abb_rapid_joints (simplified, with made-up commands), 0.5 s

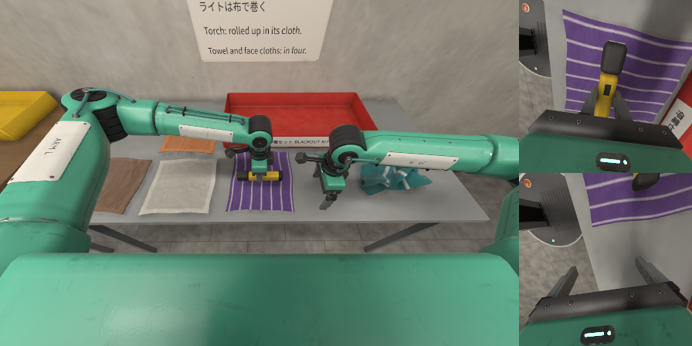R joints 81 53 -93 133 -101 86 -9, 407 -199 127, -1 0 -100, 100 -1 -1, 110. L joints 87 19 -102 106 83 -78 -2, 491 -1 92, 0 0 -100, 100 0 0, 29. Torso joints 646. Base. Head 0 55. Camera 128 -1 626, 57 0 -82, 0 -100 0
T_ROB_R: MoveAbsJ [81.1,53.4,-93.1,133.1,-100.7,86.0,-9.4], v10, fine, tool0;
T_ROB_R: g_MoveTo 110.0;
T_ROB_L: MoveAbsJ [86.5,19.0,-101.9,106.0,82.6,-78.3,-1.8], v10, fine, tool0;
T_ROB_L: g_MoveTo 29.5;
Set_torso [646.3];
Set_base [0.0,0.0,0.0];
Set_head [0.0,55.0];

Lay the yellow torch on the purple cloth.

T_ROB_L: MoveAbsJ [81.9,17.4,-105.7,102.6,77.6,-74.1,-1.4], v150, fine, tool0;
T_ROB_L: g_MoveTo 23.6;
Set_base [0.0,0.1,0.0];
